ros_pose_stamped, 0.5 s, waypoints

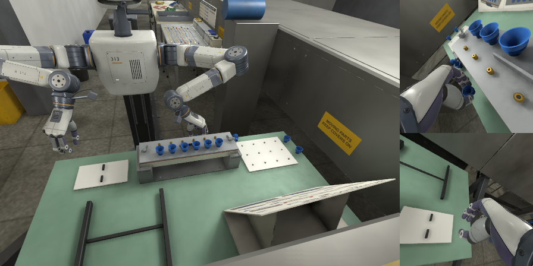R 486 -207 165, -1 1 -100, 92 -38 -1, 26, tips 15 27 125, 24 67 125, 6 68 125, -10 40 66, -21 39 60. L 415 277 63, 0 0 -100, -16 -99 0, 18, tips 16 -31 123, 24 -64 125, 7 -65 124, -10 -40 60, -21 -39 55. Base. Camera 1085 97 690, -73 21 -65, 24 97 5
right_pose: {position: {x: 0.4860, y: -0.2072, z: 0.1650}, orientation: {x: -0.831, y: -0.557, z: 0.002, w: 0.006}}
right_gripper: {position: 0.0260}
right_thumb: {thumb_x: 0.0153, thumb_y: 0.0266, thumb_z: 0.1246}
right_index: {index_x: 0.0235, index_y: 0.0673, index_z: 0.1252}
right_middle: {middle_x: 0.0063, middle_y: 0.0679, middle_z: 0.1251}
right_ring: {ring_x: -0.0099, ring_y: 0.0401, ring_z: 0.0656}
right_little: {little_x: -0.0214, little_y: 0.0393, little_z: 0.0597}
left_pose: {position: {x: 0.4147, y: 0.2767, z: 0.0627}, orientation: {x: 0.997, y: -0.082, z: 0.000, w: 0.002}}
left_gripper: {position: 0.0183}
left_thumb: {thumb_x: 0.0158, thumb_y: -0.0312, thumb_z: 0.1235}
left_index: {index_x: 0.0245, index_y: -0.0639, index_z: 0.1250}
left_middle: {middle_x: 0.0071, middle_y: -0.0651, middle_z: 0.1245}
left_ring: {ring_x: -0.0097, ring_y: -0.0404, ring_z: 0.0605}
left_little: {little_x: -0.0209, little_y: -0.0393, little_z: 0.0548}
base: {forward: 0.0000, left: 0.0000, turn_left: 0.000}

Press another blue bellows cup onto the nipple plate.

right_pose: {position: {x: 0.4856, y: -0.2074, z: 0.1656}, orientation: {x: -0.831, y: -0.556, z: 0.002, w: 0.006}}
right_gripper: {position: 0.0264}
right_thumb: {thumb_x: 0.0152, thumb_y: 0.0260, thumb_z: 0.1238}
right_index: {index_x: 0.0239, index_y: 0.0668, index_z: 0.1254}
right_middle: {middle_x: 0.0058, middle_y: 0.0679, middle_z: 0.1254}
right_ring: {ring_x: -0.0100, ring_y: 0.0409, ring_z: 0.0652}
right_little: {little_x: -0.0212, little_y: 0.0395, little_z: 0.0601}
left_pose: {position: {x: 0.4290, y: 0.2418, z: 0.1702}, orientation: {x: 0.991, y: -0.134, z: -0.001, w: 0.003}}
left_gripper: {position: 0.0037}
left_thumb: {thumb_x: 0.0178, thumb_y: -0.0601, thumb_z: 0.1115}
left_index: {index_x: 0.0215, index_y: -0.0498, index_z: 0.1200}
left_middle: {middle_x: 0.0059, middle_y: -0.0493, middle_z: 0.1178}
left_ring: {ring_x: -0.0097, ring_y: -0.0414, ring_z: 0.0570}
left_little: {little_x: -0.0210, little_y: -0.0403, little_z: 0.0525}
base: {forward: -0.0001, left: 0.0000, turn_left: 0.000}
